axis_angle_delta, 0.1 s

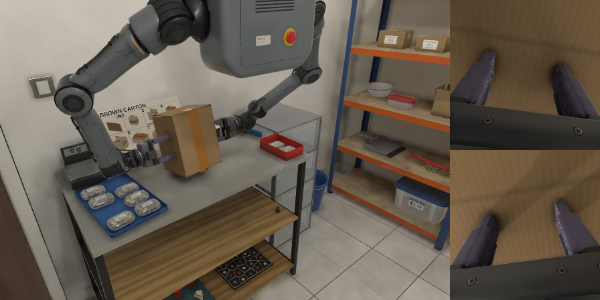R 341 -20 178, -4 100 -1, -24 -2 -97, 70. L 320 191 178, 16 -99 -2, 24 2 97, 70. Base. Camera -770 594 714, 76 -47 -44, -54 -84 -3

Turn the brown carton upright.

right position: 0.0 0.3 -0.8; rotation: 0.09 -0.97 0.23 21.8
left position: 0.3 -0.5 -0.8; rotation: 0.09 -0.96 -0.25 21.9
base: 0.0 0.0 0.0
